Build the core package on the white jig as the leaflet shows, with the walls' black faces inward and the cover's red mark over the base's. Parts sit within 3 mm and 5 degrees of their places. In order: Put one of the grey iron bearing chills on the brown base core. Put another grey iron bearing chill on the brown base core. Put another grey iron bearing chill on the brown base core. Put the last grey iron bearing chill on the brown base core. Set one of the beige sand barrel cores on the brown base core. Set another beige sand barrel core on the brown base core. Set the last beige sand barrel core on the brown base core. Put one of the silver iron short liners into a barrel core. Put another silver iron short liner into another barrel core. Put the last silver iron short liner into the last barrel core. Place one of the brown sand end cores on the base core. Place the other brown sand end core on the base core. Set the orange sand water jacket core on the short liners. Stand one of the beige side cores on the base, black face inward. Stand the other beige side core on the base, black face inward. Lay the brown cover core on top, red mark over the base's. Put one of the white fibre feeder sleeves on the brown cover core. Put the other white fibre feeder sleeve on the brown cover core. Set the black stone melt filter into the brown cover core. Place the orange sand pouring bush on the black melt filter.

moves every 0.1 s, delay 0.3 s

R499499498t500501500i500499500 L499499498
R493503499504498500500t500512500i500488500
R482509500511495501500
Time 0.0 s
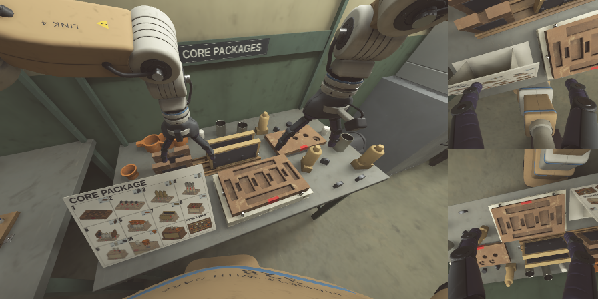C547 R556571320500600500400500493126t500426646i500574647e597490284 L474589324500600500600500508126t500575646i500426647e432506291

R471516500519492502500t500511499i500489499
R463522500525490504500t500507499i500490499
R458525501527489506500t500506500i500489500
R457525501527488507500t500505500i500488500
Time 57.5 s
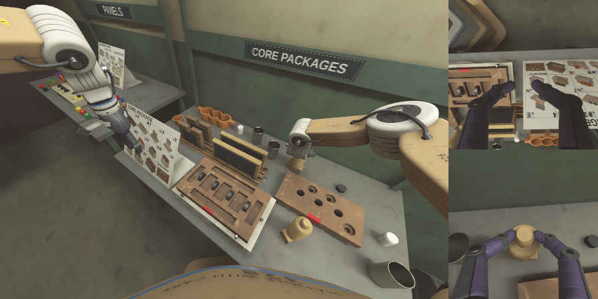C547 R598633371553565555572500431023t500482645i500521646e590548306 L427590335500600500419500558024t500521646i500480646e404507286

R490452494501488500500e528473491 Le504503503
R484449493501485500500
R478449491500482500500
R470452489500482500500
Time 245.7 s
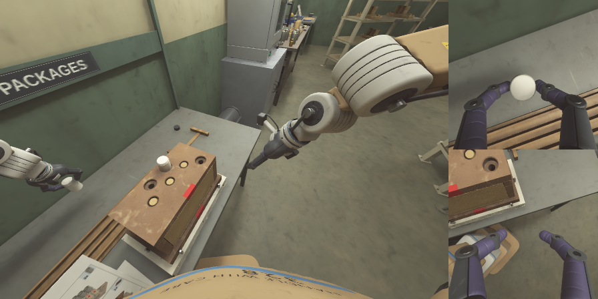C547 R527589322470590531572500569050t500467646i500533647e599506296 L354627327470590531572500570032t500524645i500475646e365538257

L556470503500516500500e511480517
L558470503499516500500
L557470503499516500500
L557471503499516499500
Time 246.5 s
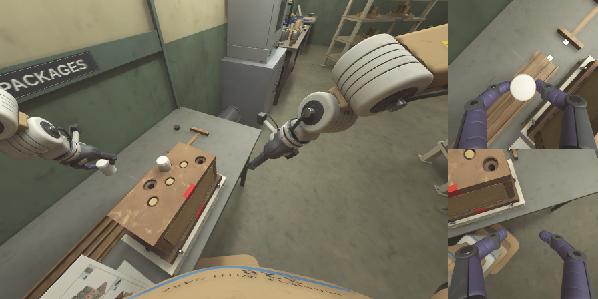C547 R527589322470590531572500569050t500467646i500533647e598506296 L400603330487590541595500530032t500524645i500475646e372524266

L556470502500516500500e529473515
L556470503500516499500e530478515
L555471503499516499500e531482514
L555473503500516499500e532484513
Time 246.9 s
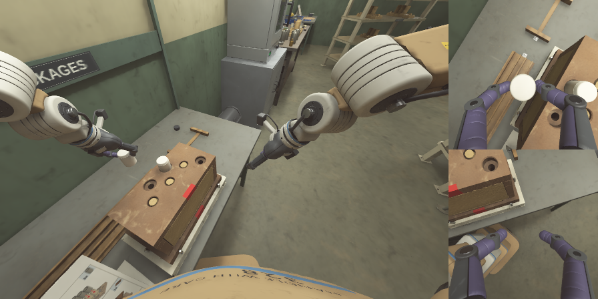C547 R527589322470590531572500569050t500467646i500533647e598506296 L420593331495591542599501511032t500524645i500475646e383513274

L553479503500515500500
L543492502500512500500
L531505501500508499500
L516507500500504499500
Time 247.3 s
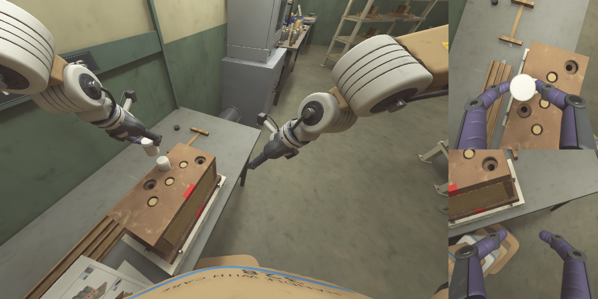C547 R527589322470590531572500569050t500467646i500533647e598506296 L446580333506591542599500485032t500524645i500475646e396504280

hold
hold
hold
hold
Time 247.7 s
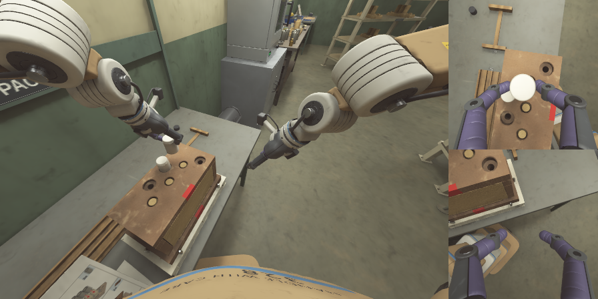C547 R527589322470590531572500569050t500467646i500533647e598506296 L459579334511591540596500473032t500524645i500475646e404503284

L500499499
R499499499 L499500499
R498499499
hold
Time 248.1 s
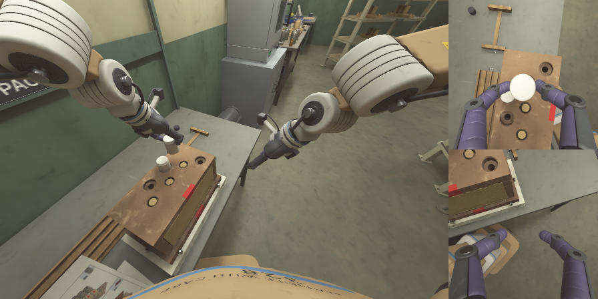C547 R527589322470590531572500569050t500467646i500533647e598506296 L460580334511591540596500472032t500524645i500475646e404503284

L499499499
hold
hold
B500499502
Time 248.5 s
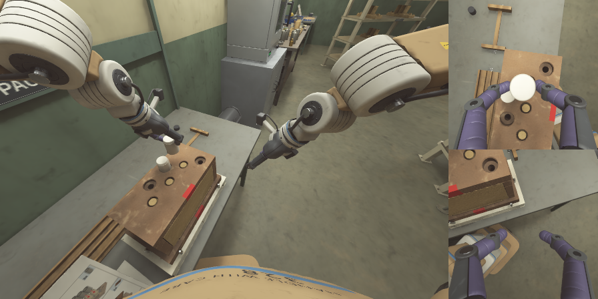C547 R527589322470590531572500569050t500467646i500533647e598506296 L460580334511591540596500473032t500524645i500475646e404504284

B501496507
B503491514
B506486522
B508481530
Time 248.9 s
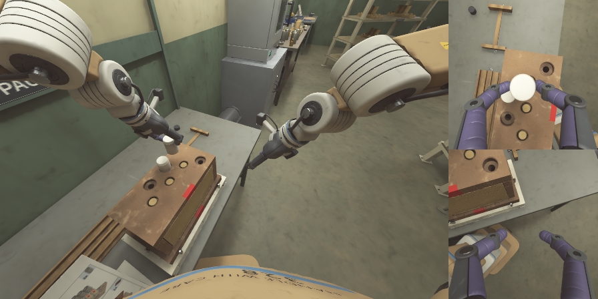C547 R527589322470590531572500569050t500467646i500533647e598506296 L459580334512591540596500473032t500524645i500475646e404504285

B509477537
B511473544
B513469551
B515465558
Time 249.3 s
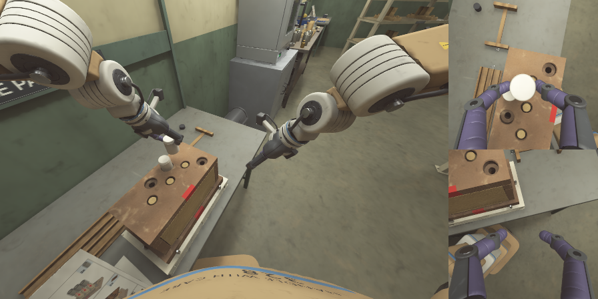C547 R527589323470590531572500569050t500467646i500533647e598506295 L460580334512591540596500473032t500524645i500475646e404504285

B516461564
B517459567
B520455574
B521452578
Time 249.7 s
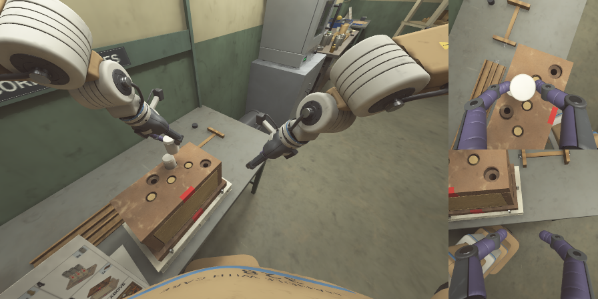C547 R527589323470590531572500569050t500467646i500533647e597506294 L459580334512591540596500472032t500524645i500475646e404504286

B521451580
B522450583
B524448587
B524447588
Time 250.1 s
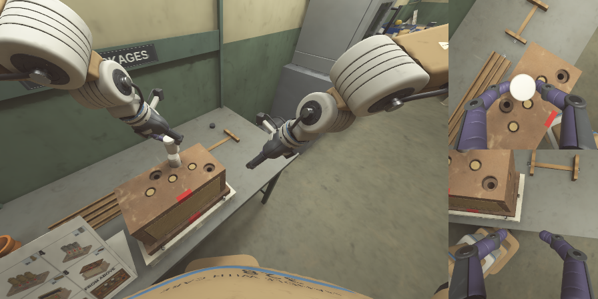C547 R527589323470590531572500569050t500467646i500533647e597507293 L459580334512591540596500473032t500524645i500475646e403504286

B524447587
B524448586
B523449585
B522449584
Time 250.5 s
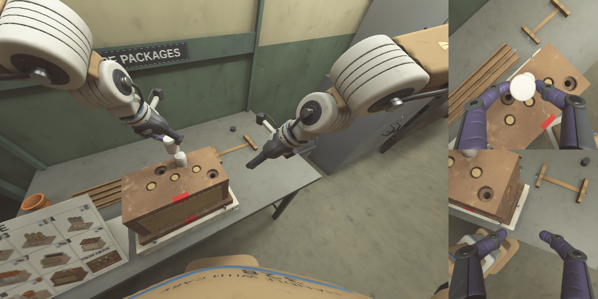C547 R527589323470590531572500569050t500467646i500533647e598507297 L459580334512591540596500473032t500524645i500475646e404504285

B522450582
B521453578
B521454576
B519456572
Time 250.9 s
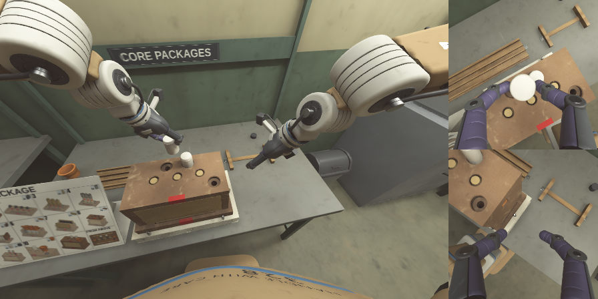C547 R527589322470590531572500569050t500467646i500533647e597506293 L459580334512591540596500473032t500524645i500475646e403504286

B518459567
B516463560
B514467554
B512471548
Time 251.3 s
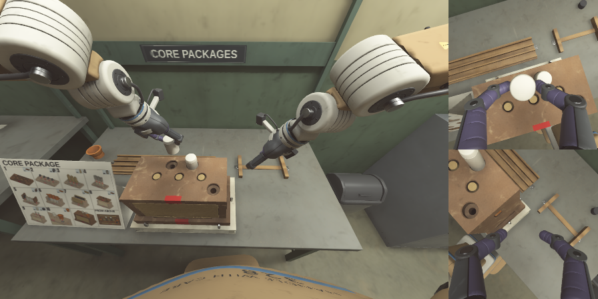C547 R527589322470590531572500569050t500467646i500533647e597506293 L459580334511591540596500473032t500524645i500475646e403504286

B510475541
B508479534
B506484526
B504489518
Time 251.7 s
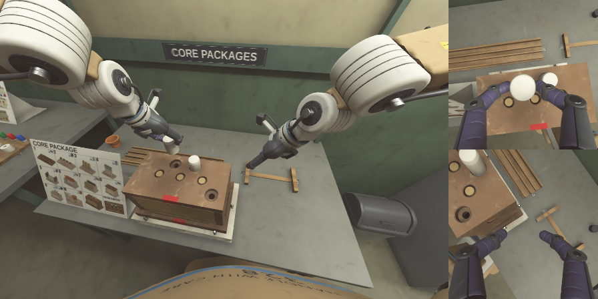C547 R527589322470590531572500569050t500467646i500533647e597506294 L459580334511591540596500473032t500524645i500475646e403504285

B502494510
hold
hold
hold
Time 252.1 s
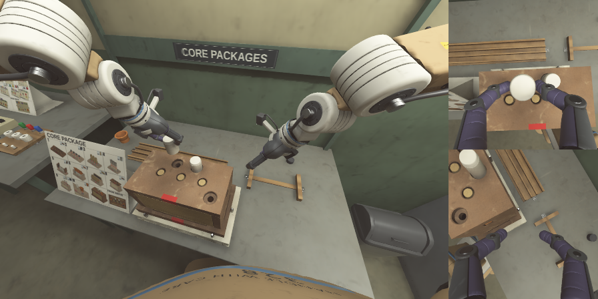C547 R527589322470590531572500569050t500467646i500533647e597506295 L459580334511591540596500473032t500524645i500475646e403504284

hold
hold
L500510499
L499521500
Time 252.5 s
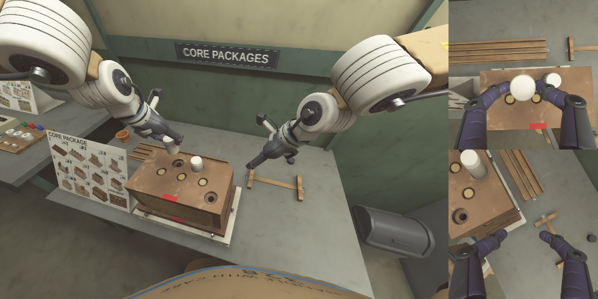C547 R527589322470590531572500569050t500467646i500533647e598506296 L459580334511591540596500473032t500524645i500475646e404504284

L498528501
L499528501
L499527500
L499524500501500500500
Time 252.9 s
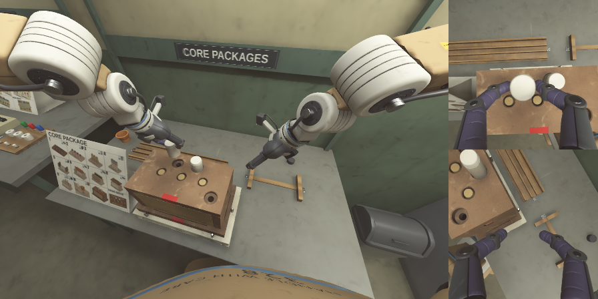C547 R527589322470590531572500569050t500467646i500533647e598506296 L459586334511591540596500473032t500524645i500475646e404506286

L499518499
L500513499
L500509498
L500508499
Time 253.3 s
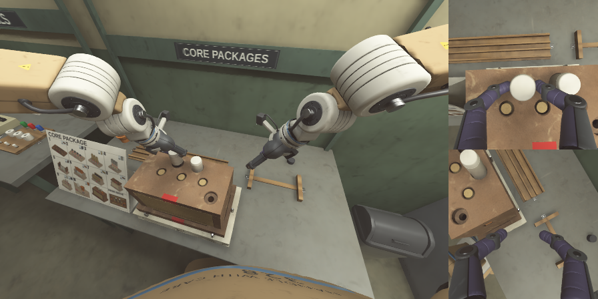C547 R527589322470590531572500569050t500467646i500533647e598506296 L459598335511591540596500473032t500524645i500475646e404514289

hold
L500501498
hold
hold
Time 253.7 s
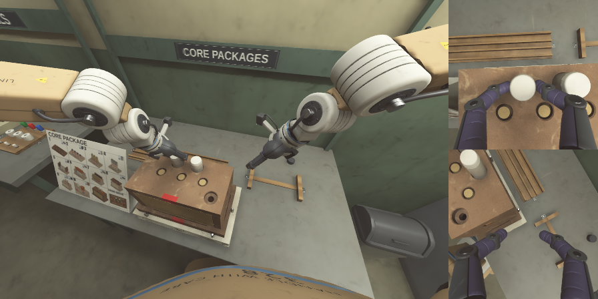C547 R527589322470590531572500569050t500467646i500533647e598506296 L459602335511591541596500473032t500524645i500475646e404517290

R512505500498511498500t500497500i500503500 Lt500478492i500533486
R526513502496523497500 L500500499t500492498i500512497
R535518503494531496500 Lt500501500i500499500
R540520504492535496500 Lt500503500i500497500
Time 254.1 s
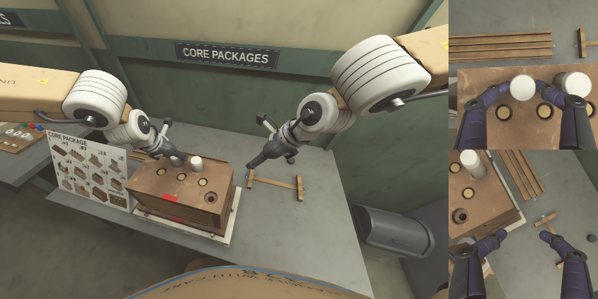C547 R527589322470590531572500569050t500467646i500533647e598506296 L459602335511591541596500473032t500524645i500475646e404517291

R541521504491535496500 Lt500505500i500496500
R542521505491536497500 Lt500507500i500494500
R542521505491536499500e508511501 Lt500506500
R541521505491536500500 L500496498
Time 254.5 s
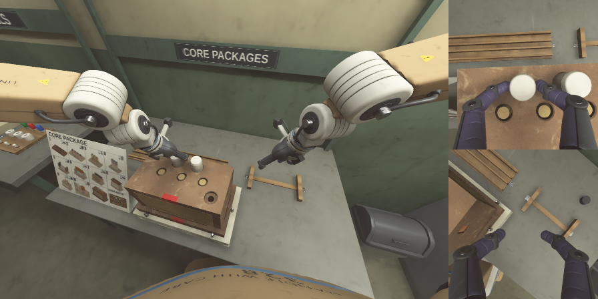C547 R543598324490595531596501530056t500464646i500536647e597508297 L459602335511591541596500473038t500527645i500472646e404517291

R541521504491536501500 L500486499t500501501
R542521504492536502500 L499475499
R542520505493535503500 L493467499502499500500
R543521505493536504500 L482465498504498499500
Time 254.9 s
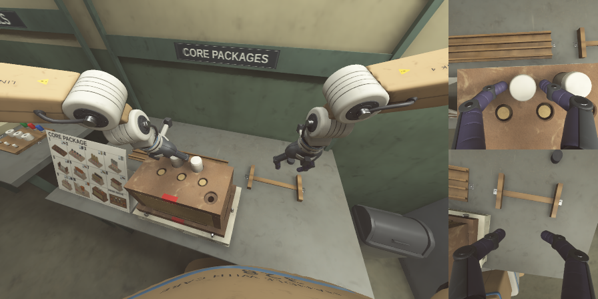C547 R561607326504598519597501477056t500464646i500536647e602513297 L459602335511591541596500472050t500533645i500467646e404517291

R542521504493536506500 L466475498506497498500
R542521504494536507500 L453489498507496498500e459501474
R541520505496535507500 L450499499507496498500
R543521504496536507500 L452503499507496498500
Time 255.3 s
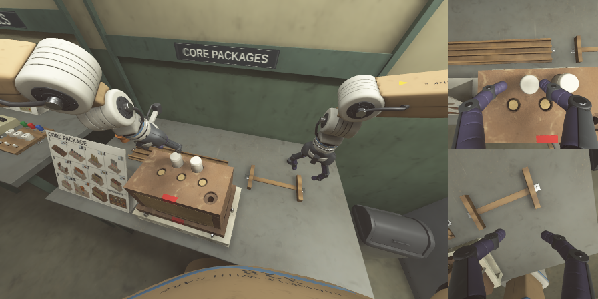C547 R578617328504600504572500431056t500464646i500536647e610521295 L454589335512589545597500474050t500533646i500467646e400511286

R543521504498536508500 L460504499505497499500
R544522504499536509500 L469503498504498500500
R544522504500536509500 L483501498
R543521503501535509500 L494500499
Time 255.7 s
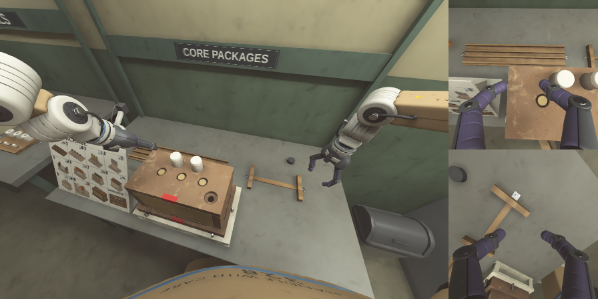C547 R596626330493600497529499404056t500464646i500536647e621530289 L434588336512583554598500480050t500533646i500467646e382514275

R543521503503536508500
R543522503504537508500 L500499499
R541521503505536508500
R541520503506535507500
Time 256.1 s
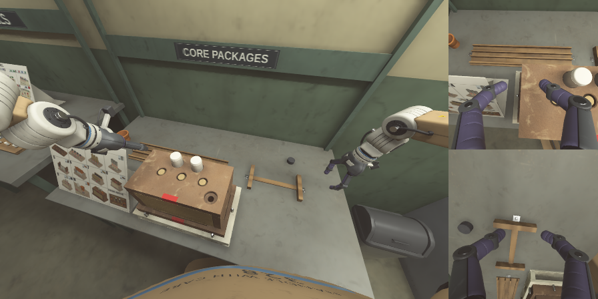C547 R614636332480598504476499403056t500464646i500536647e628539282 L428589336511582556598500481050t500533646i500467646e376518269

R541521503507536506500
R541521503508535506500
R536518502507528504500
R530515502506522502500
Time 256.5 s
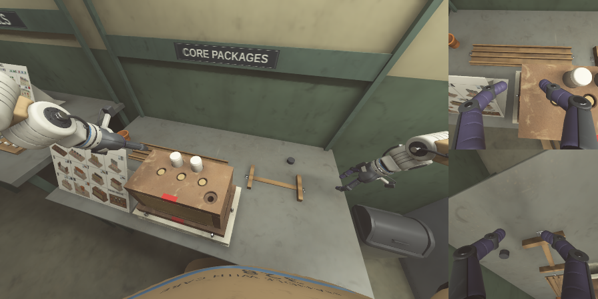C547 R630644334476595519436499423056t500464646i500536647e632547274 L428589336511582556598500481050t500533646i500467646e375517269

R516509502504512501500
R504502501
hold
hold
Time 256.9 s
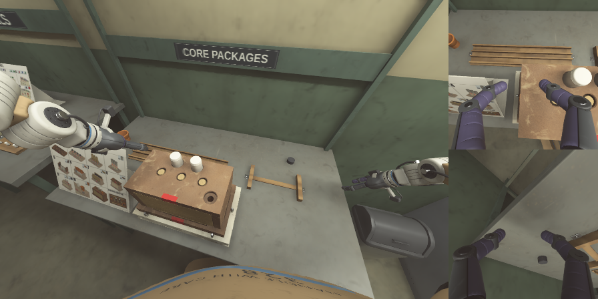C547 R646653336482591537410500456056t500464646i500536647e633555270 L428589336511582556598500481050t500533646i500467646e375517269

hold
hold
R497498500
hold
R497497500 L498498498
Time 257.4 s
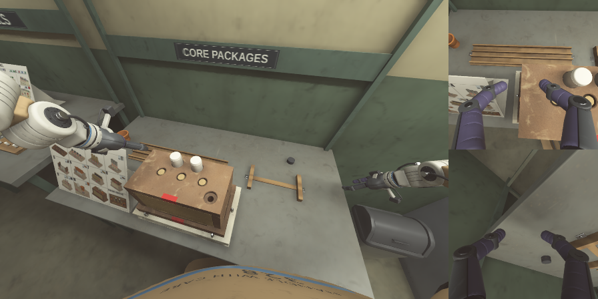C547 R648654336483591539409500459056t500464646i500536647e633556269 L428589336511582556598500481050t500533646i500467646e375517269

hold
R499498499
hold
B500500504
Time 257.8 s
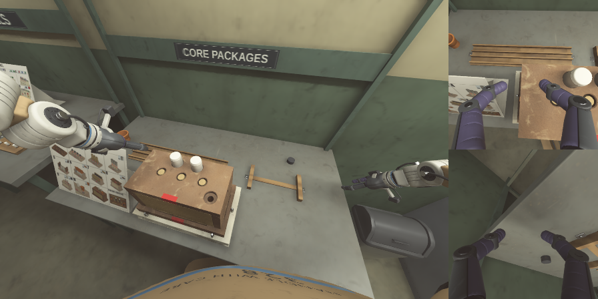C547 R647654336483591539409500459056t500464646i500536647e633556270 L428589336511582556598500481050t500533646i500467646e375517269

B500500515
L499499499 B500500531
B501499547
B501499560
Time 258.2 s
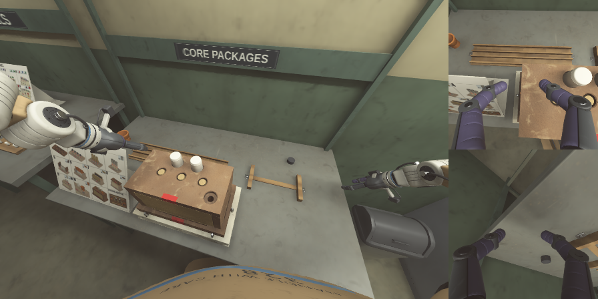C547 R647654336483590539409500459056t500464646i500536647e633556270 L427589336511582556598500481050t500533646i500467646e375517269

B501500568
B501500570
B501499565
B501499557
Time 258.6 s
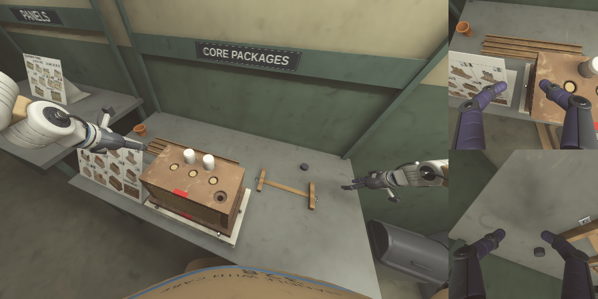C547 R647654336482590539409500459056t500464646i500536647e633556270 L427589336511582556598500481050t500533646i500467646e375517269

B500500544
B500500527
hold
hold
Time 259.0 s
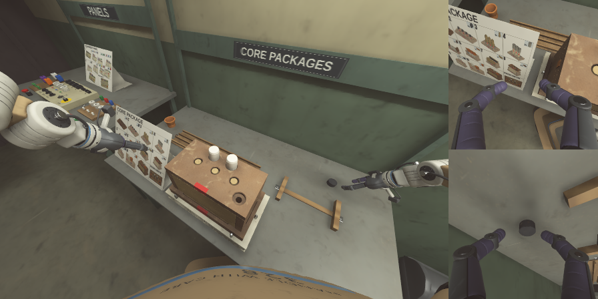C547 R647654336483591539409500459056t500464646i500536647e633556270 L428589336511582556598500481050t500533646i500467646e375517269

hold
hold
hold
R499508498 B500500500
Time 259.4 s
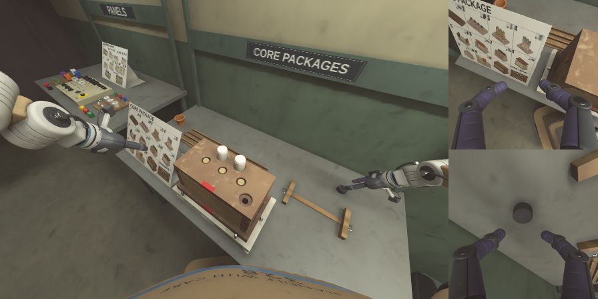C547 R647654336483591539409500459056t500464646i500536647e633556270 L428589336511582556598500481050t500533646i500467646e375517269

R500519498500501500500
R500523498
R499519500t500505500i500495500
R498514501
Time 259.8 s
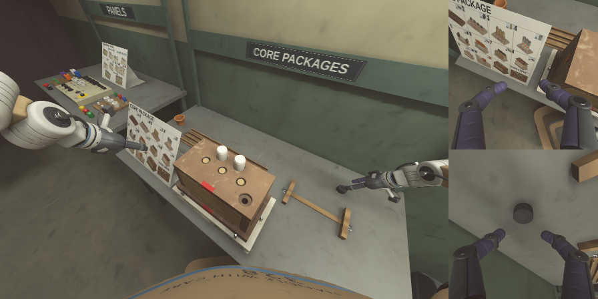C547 R647655336483590539409500459056t500464646i500536647e633557270 L428589336511582556598500481050t500533646i500467646e375517269

R498509501t500505500i500495500
R499505500t500506500i500495500
Rt500506500i500494500
R499499499t500506500i500494500
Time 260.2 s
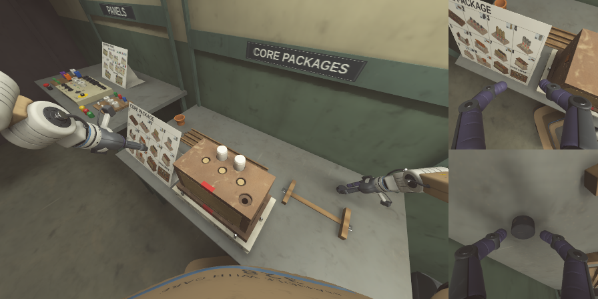C547 R647664337482591539408499460050t500467646i500533647e627565274 L428589336511582556598500481050t500533646i500467646e375517269

Rt500506500i500494500
Rt500506498i500492498
Rt500517494i500475491
Rt500527488i500461481
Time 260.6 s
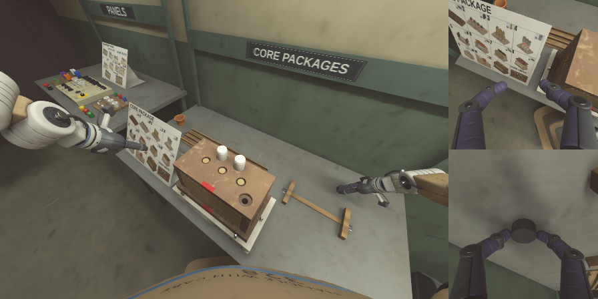C547 R647666337483591539408500460038t500473647i500528647e625568275 L428589336511582556598500481050t500533646i500467646e375517269

R498497498t500529486i500457477
R498490498t500530486i500456477
R498482499500498500500
R492473501500494500500t500529487
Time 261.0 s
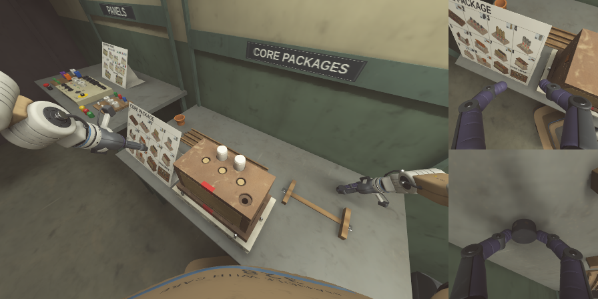C547 R647666337483591539408500460034t500476646i500526646e625568275 L428589336511582556598500481050t500533646i500467646e375517269

R483466501500490500500
R469462503500486500500
R458461505500484500500
R450463506500482500500
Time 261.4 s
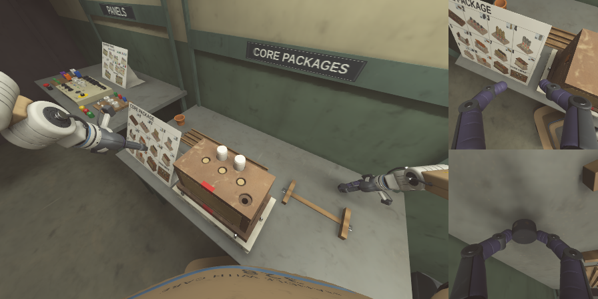C547 R646660337482591538410500457033t500477645i500526646e629561273 L428589336511582556598500481050t500533646i500467646e375517269

R447465506499481501500
R444466505499481501500
R444467504499481501500
R445468501500482500500
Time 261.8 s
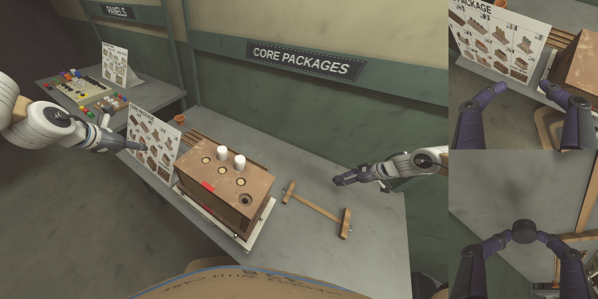C547 R631645340475591534421501439033t500477645i500526646e634550270 L428589336511582556598500481050t500533646i500467646e375517269

R445468499500481500500e492485515
R445468497499481501500
R445469495499482501500
R445469492499482500500
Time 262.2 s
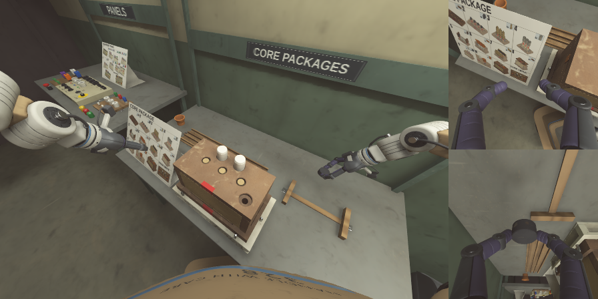C547 R608632341467591526440501420033t500477645i500526646e634544273 L428589336511582556598500481050t500533646i500467646e375517269

R446469490500482500500
R447470487500482501500
R446470484499482501500
R447471481499482500500
